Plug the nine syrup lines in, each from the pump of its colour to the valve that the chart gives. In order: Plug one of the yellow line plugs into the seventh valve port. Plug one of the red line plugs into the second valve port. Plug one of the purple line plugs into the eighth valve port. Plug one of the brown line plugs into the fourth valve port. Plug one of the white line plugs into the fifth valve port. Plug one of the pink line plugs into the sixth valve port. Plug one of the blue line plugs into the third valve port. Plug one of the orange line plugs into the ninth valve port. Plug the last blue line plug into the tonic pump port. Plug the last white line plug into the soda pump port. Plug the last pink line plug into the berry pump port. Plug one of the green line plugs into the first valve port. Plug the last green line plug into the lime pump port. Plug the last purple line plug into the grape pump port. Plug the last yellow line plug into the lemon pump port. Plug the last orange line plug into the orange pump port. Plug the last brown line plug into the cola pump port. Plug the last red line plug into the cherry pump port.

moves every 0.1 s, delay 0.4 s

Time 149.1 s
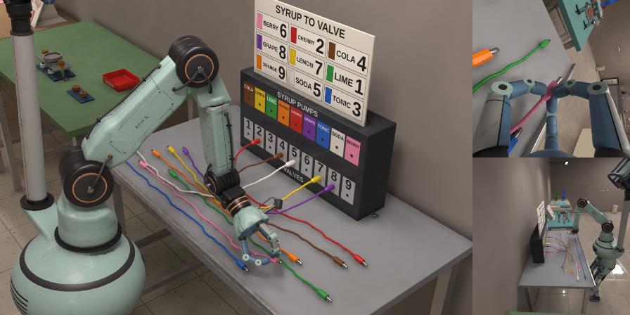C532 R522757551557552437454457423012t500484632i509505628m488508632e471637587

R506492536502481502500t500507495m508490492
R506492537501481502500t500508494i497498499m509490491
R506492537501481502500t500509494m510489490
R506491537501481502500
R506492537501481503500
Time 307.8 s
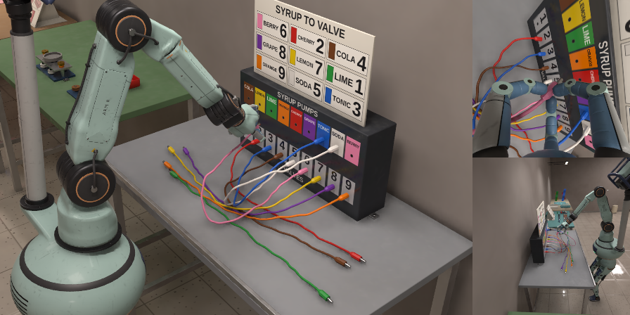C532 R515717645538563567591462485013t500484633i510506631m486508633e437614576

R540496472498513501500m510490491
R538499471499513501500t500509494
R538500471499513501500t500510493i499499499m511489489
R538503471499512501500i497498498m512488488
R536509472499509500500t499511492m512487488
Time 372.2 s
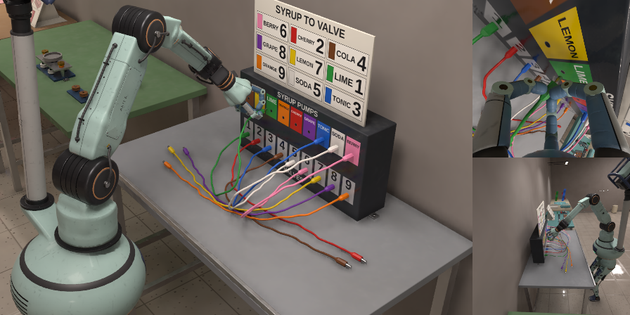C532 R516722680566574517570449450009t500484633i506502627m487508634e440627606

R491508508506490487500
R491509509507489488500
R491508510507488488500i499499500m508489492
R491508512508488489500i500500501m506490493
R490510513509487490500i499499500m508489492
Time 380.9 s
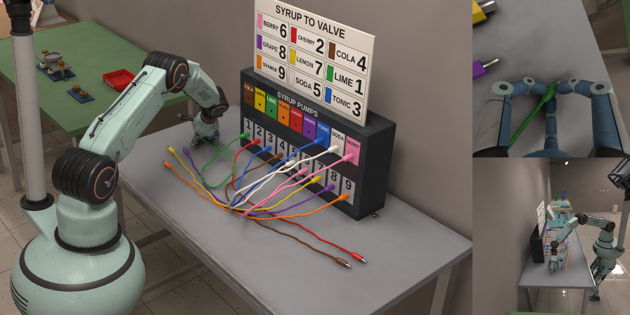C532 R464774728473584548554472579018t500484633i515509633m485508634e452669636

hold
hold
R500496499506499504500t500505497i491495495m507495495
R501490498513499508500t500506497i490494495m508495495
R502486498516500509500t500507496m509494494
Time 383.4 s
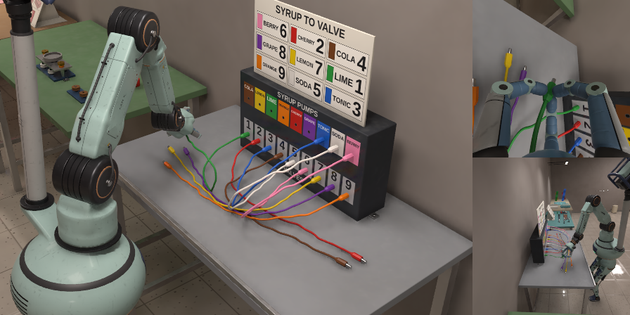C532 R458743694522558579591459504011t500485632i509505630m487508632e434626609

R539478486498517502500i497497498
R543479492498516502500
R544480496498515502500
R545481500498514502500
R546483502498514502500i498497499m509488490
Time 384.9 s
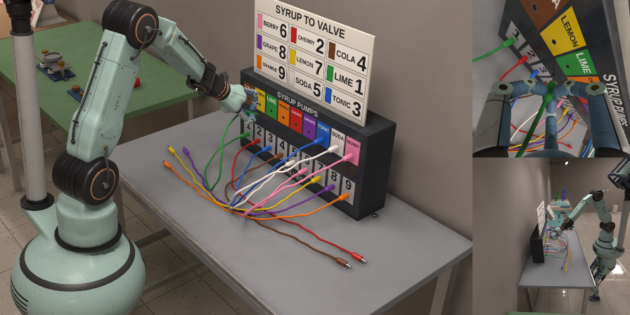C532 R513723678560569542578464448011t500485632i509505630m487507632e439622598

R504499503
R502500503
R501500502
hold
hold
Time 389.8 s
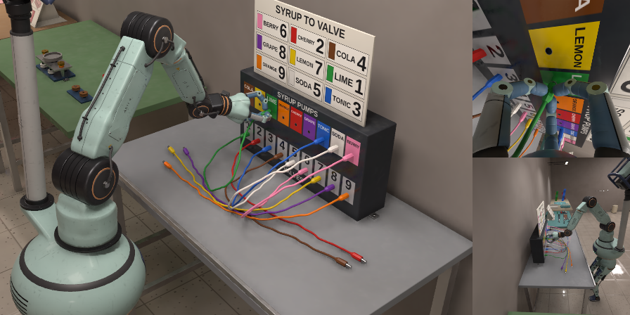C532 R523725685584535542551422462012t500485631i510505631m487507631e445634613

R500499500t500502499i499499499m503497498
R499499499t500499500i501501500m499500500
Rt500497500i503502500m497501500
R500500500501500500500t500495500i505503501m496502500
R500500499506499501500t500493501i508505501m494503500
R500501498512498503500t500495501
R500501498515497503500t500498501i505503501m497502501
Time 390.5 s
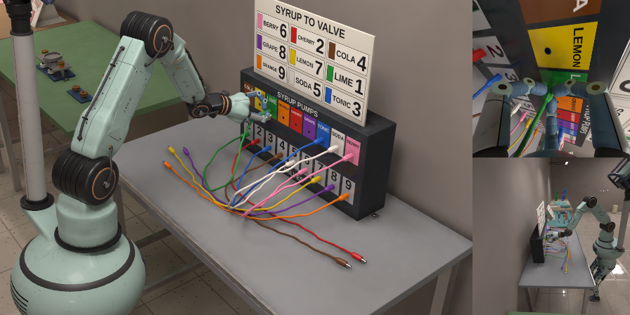C532 R522724685584535542551422462014t500483632i510505631m486508632e445633613

R500502499515497503500i503502501
R500502499514498504500
R500501498514498504500
R500501498515497503500
R500501498514497503500
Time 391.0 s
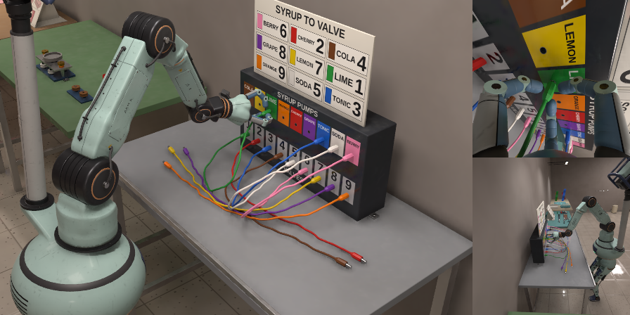C532 R522724684581529550555432451029t500477633i519510632m480511632e447634612

R500501499508499502500
hold
hold
hold
R500501500t500506500i496498500m504497500
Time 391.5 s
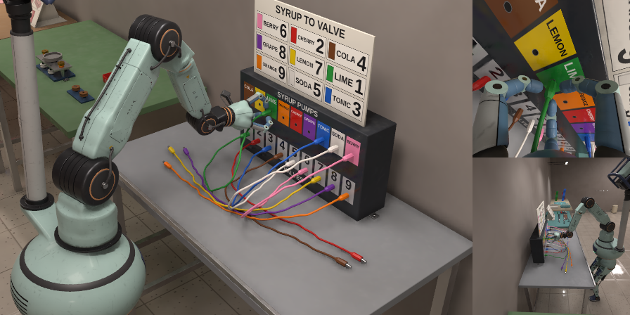C532 R522725684577521560562451438030t500477633i520511632m480512633e450636611

hold
R500501500t500505500i496498500m504497500
Rt500504500i496498500m505498500
Rt500503500i496498500m505498500
Rt500503500i496498500m505498500
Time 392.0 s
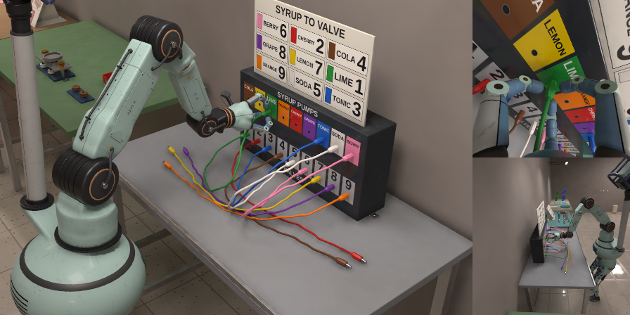C532 R522725684577521560561451438023t500481633i517510632m482510633e450636612

Rt500499500i496498500m505497500
R501500500t500500499i500500499m501499499
R502500501t500504497i495497496m505497495
R503500502t500509494i490494492m510494491
R503500503t500511493i487492490m513492489
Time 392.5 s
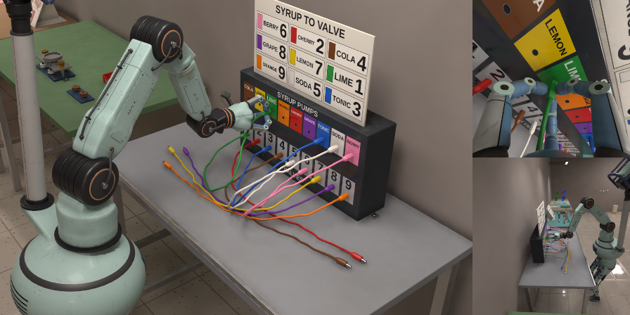C532 R522725684577520560561451438014t500484633i513507633m488507634e450636612

R503500503t500510494m512493491
R504501503
R505501504
R506502504
R507502505500500500500
R507501505
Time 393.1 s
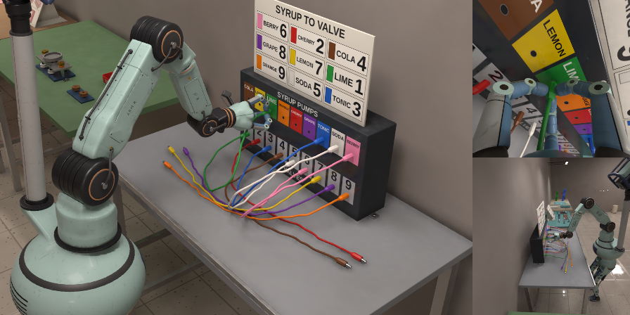C532 R523725684577520560561451438011t500486631i512507631m489506631e451636612

R508501506
hold
hold
hold
hold
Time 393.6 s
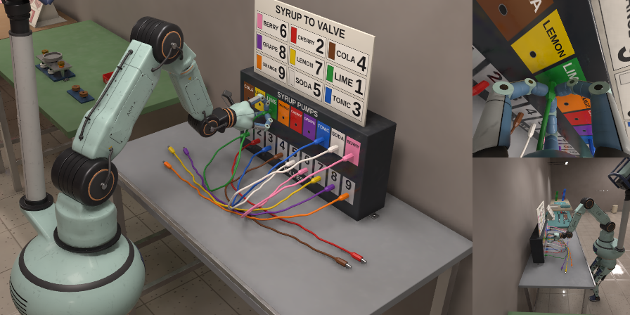C532 R523725685577520560561451438011t500486631i512507630m489506630e451637612

R502501501t500507496i490494494m510495494
R500502499t500502499i496498498m504498498
Rt500499500i501500500m499500500
R500500500t500497500i502501500m497501500
R499496499t500495500i504503500m496502500
R497491497t500493501i506504501m492504501
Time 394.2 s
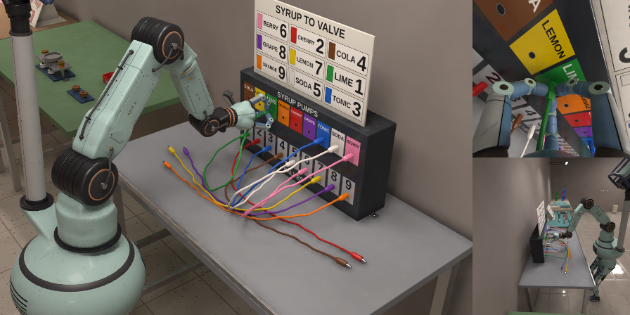C532 R524725685577520560561451438011t500486631i512507631m489506631e451637612

R493485494t500493501m492505501
R489481492t500497501m495503501
R484477489
R480477487499498500500i501500501
R478482494498492502500
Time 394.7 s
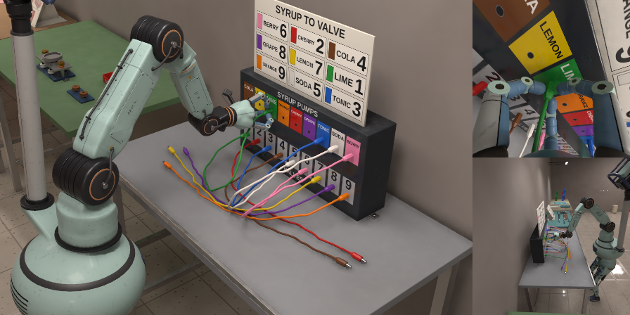C532 R523723684577520560561451438024t500479632i517510631m483509632e449634610

R478489504496486505500
R478494510494484506500
R477496511493483506500
R475498512493482506500
R475500512492483505500
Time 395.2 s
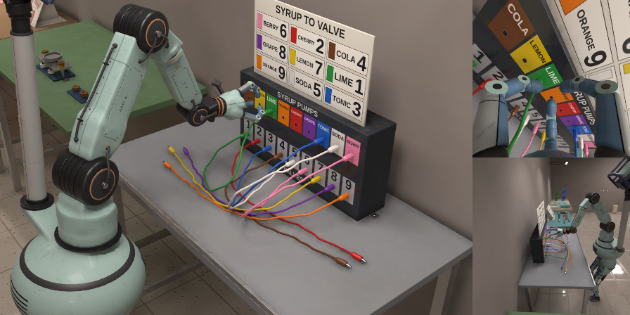C532 R512712680572523566567451444030t500477633i520511633m480511632e441623599

R475504512492483505500
R474508513491483505500
R475513512490483504500
R476518512490483504500
R476522513489484504500
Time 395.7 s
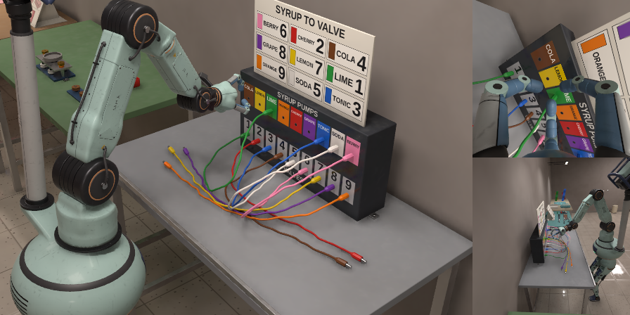C532 R499711687546539580584453474030t500477633i520511633m480511632e437619593

R476525513489485503500
R476526513489485502500
R475527513488485502500
R473528514487485501500
R472529514487485500500
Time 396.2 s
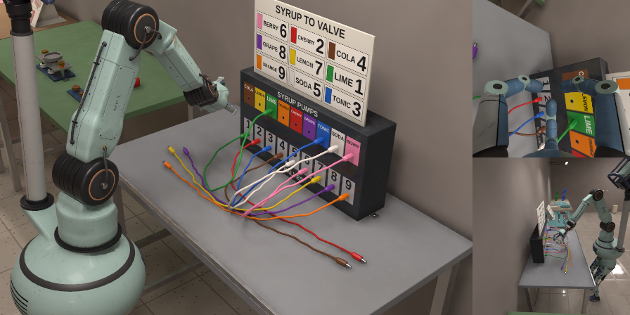C532 R484721693518557580590458509030t500477633i520511633m480511632e439621596

R471530515487486499500
R471530515487487499500
R472533514486487499500
R474535513486488498500
R482534510489490497500
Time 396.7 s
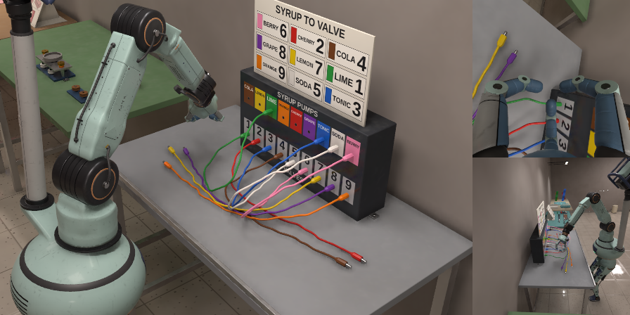C532 R469737700497574567584466542030t500477633i520511633m480511632e441628608

R490531506492493498500
R495525502
R498517500499499500500
R499512499
R500510500
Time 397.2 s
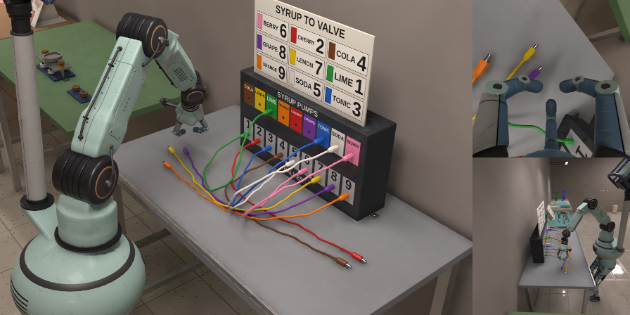C532 R456755706487588546571476566030t500477633i520511633m480511632e441639622

hold
R500502500
hold
hold
R497506503500498500500
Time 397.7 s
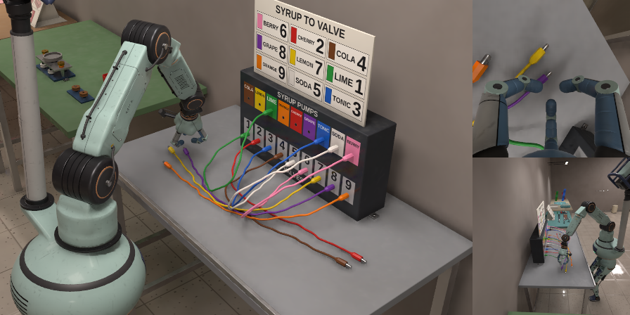C532 R455764706487589544570477568030t500477633i520511633m480511632e442643625

R493513506500495500500
R494515506500496500500
R496513505500497499500
R498511502
R500510501
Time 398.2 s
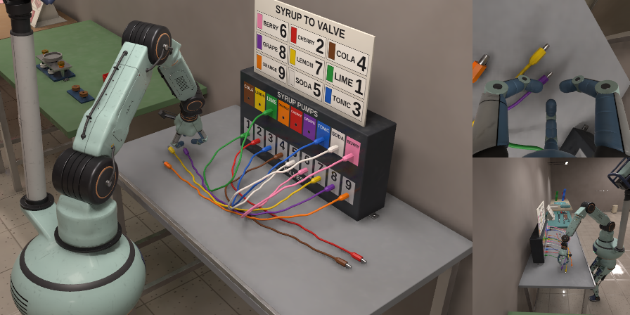C532 R454766707486589543568477569030t500477633i520511633m480511632e442645627

R505507502
R509503504
R511500504
R512500504
R512500504
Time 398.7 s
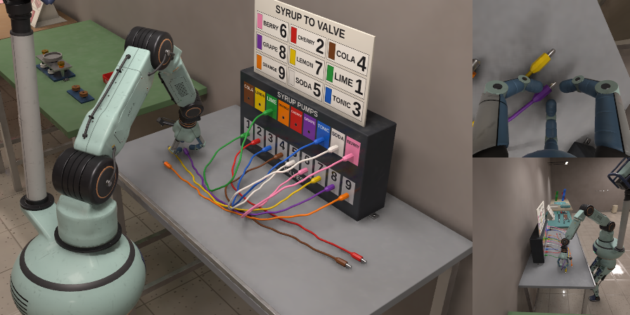C532 R453772709485589543565477572030t500477633i520511633m480511632e443650630

R511500504
R509498504
R507495503
R503492501
R498491499
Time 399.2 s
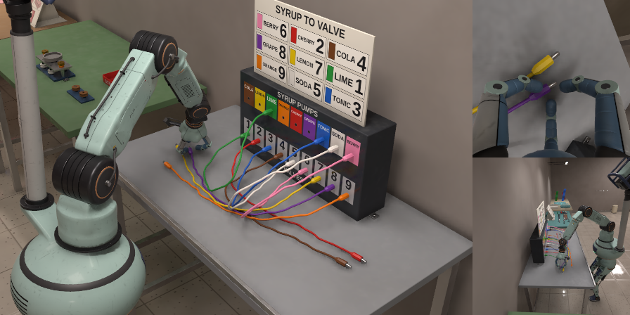C532 R459772711485589543565477572030t500477633i520511633m480511632e446653630

R497494499
hold
R500500500
hold
R500496500
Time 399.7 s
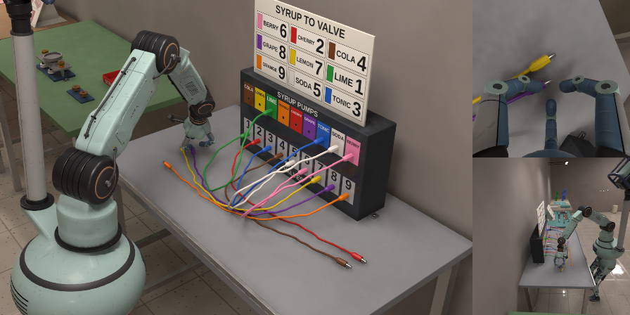C532 R461769712485589543565477572030t500477633i520511633m480511632e446651629

R500479499502503501500
R500463495504506502500
R502462483504508502500
R504472473504508501500
R504493474504507501500
R503513481503506501500
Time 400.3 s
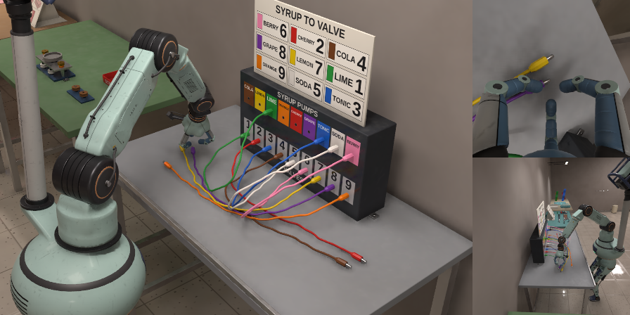C532 R461763712485588545568476569030t500477633i520511633m480511632e445645625

R503519489502504501500
R501515495501502500500
R500512498
R500509499
R500505500
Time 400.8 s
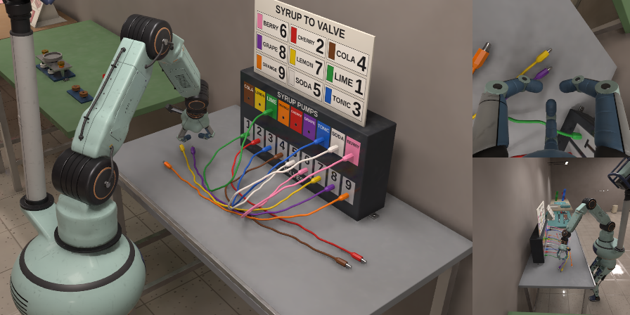C532 R462757701490584553577473558030t500477633i520511633m480511632e445638618

hold
hold
R500502497498493499500t500505500i495498500m504498501
R500505495496486498500
R500507493495484498500t500505500i495497500m504498500
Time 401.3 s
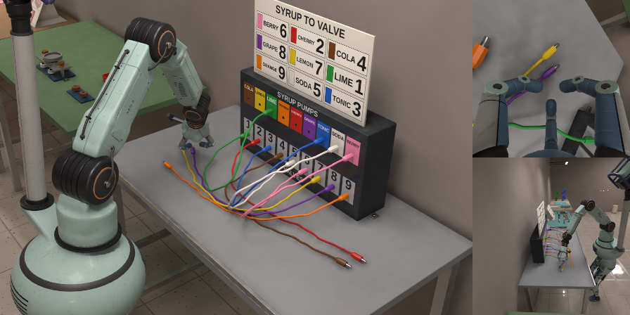C532 R462762700491584554577472557030t500477633i520511633m480511632e446640619

R500507493495484498500t500504500i495497500m505497500
R500507494495484497500t500504500i495497500m505497500
R500507494495484497500t500504500i495497500m505497500
R500507494496485498500t500504500i495497500m505497500
R499507493496485498500t500505500i495497500m505497500
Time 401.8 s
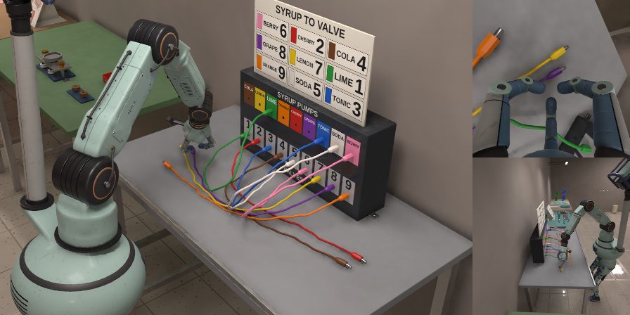C532 R462764697483587547564474572020t500482633i515509633m484509633e448642620

R499507494495486498500t500505500i495497500m505497500
R500506495496488498500t500505499i495497499m505497499
R500506497497492498500t500505499m505497499
R500505499499496499500t500501500i498499499m502499499
R500504500t500502498i495498497m504498497
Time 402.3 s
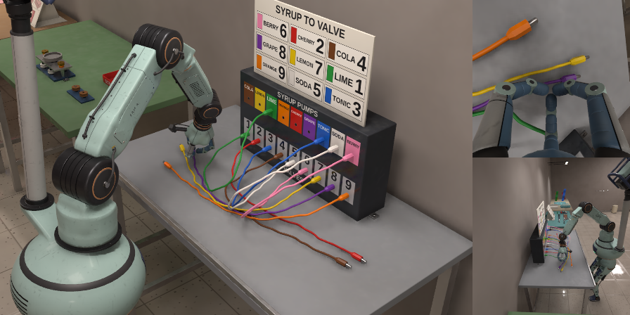C532 R462768693475591533539478590005t500489633i508505633m491505633e450646623

R500504500t500503498i495497497m505498497
R500504500
R500503500
R500502500
hold
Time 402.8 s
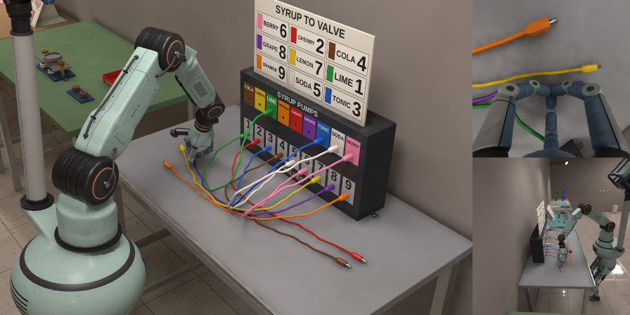C532 R462771692474593527529481594000t500492633i506503634m493504634e451648624

hold
hold
R500501500
R500503500
R500504500
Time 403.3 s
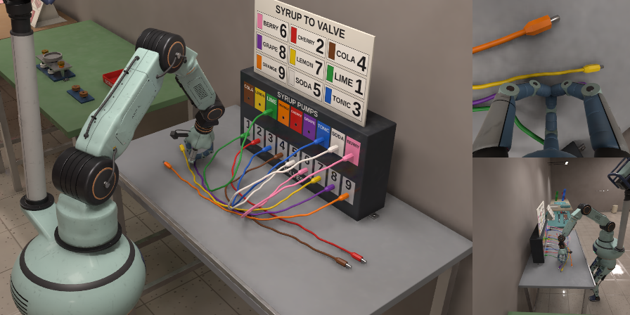C532 R462772692474593527529480594000t500492633i506503634m493504634e451649624

R500504500
R500504500
R500505500
R500504500t500503498i494497496m505497496
R500500500
hold
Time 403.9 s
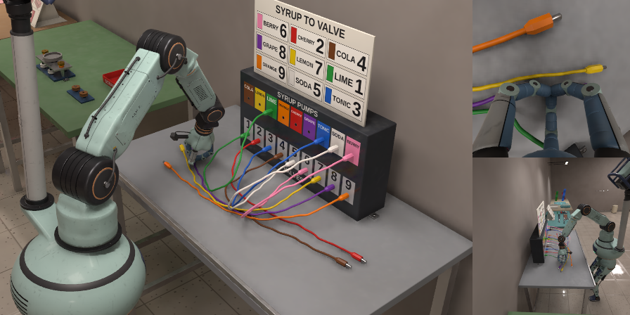C532 R462774692474593527529481594000t500492633i506503634m493504634e451650625

hold
hold
hold
hold
hold
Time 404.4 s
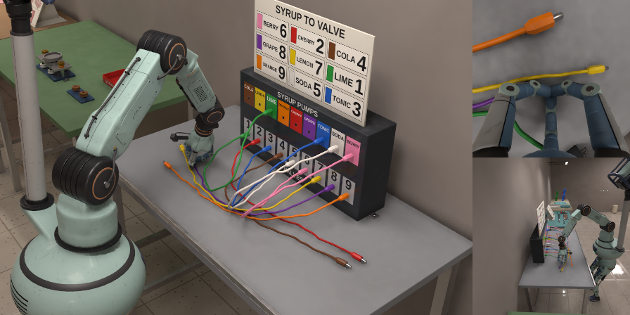C532 R462775692474593527529481594000t500492633i506503634m493503634e451650625

R505501502500503500500
R512502505499508500500
R517502507499511500500
R519502507500512500500
R519502508501512500500
R519503508500512500500
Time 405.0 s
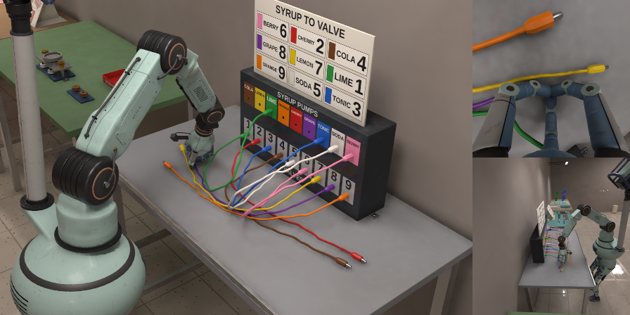C532 R463775692475593528532481593000t500492632i506503634m493503634e452651625

R515503506500509500500
hold
hold
hold
R501497501
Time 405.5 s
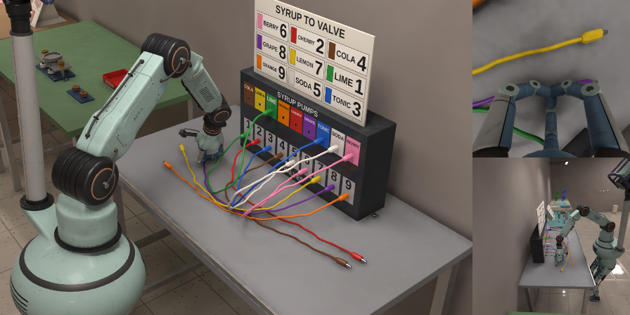C532 R473775696481593532552482584000t500492632i506503634m493503634e454653625

R501490501t500498500i500501498m500500498
R501484501t500490500i508506499m492505499
R500480500501501501500t500486501i513508499m488508499
R500476500503507502500t500488501i512507500m487508500
R501473501505513503500t500494500m489507500
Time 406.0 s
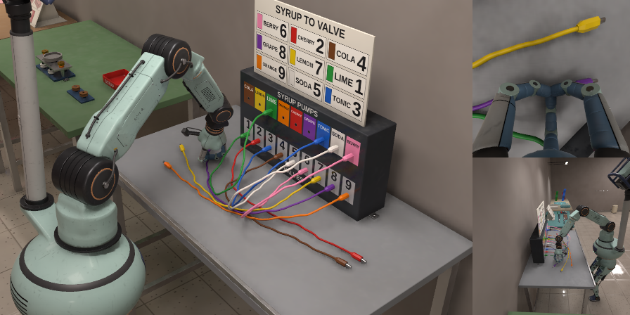C532 R474774696482593532553481583000t500492633i506503634m493503634e454652625

R500475504506515503500m492504500
R499481507507515502500m495503500
R499490512507516502500m500500501
R499500515507515502500m503498500
R499507512506512501500
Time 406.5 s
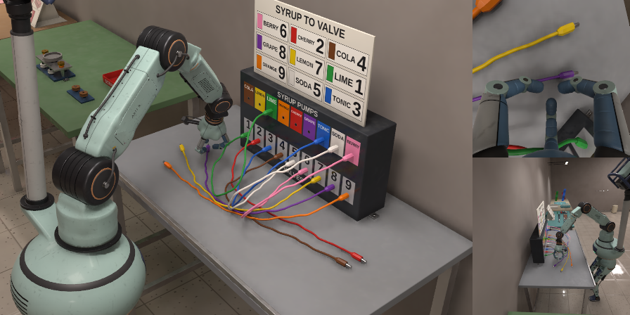C532 R474762697484590540564479574029t500478633i519511633m480512632e451643619

R500511506504509500500
R500511502502505500500
R500508501501502500500
R500504501
R500502500
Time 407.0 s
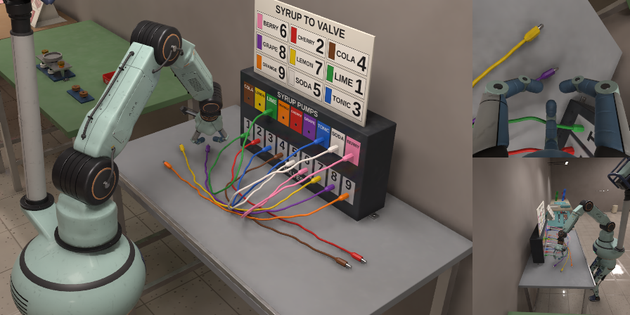C532 R474760704494585553581473552030t500477633i519511633m479512632e449642620

hold
hold
R499505504500502500500
R498510508500504500500
R498512509500504500500
